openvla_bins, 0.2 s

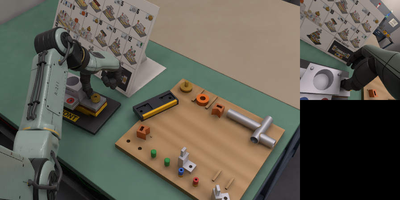R -142 -39 1044, 1 69 72, 75 -48 45, 52, tips 23 15 150, 30 86 150, 8 86 150, -13 49 80. Base. Camera 819, -1 -69 -73

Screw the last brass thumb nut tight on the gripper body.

137 133 124 128 128 128 82 128 130 127 128 128 128 128 128 128 128 128 128 128 128 128
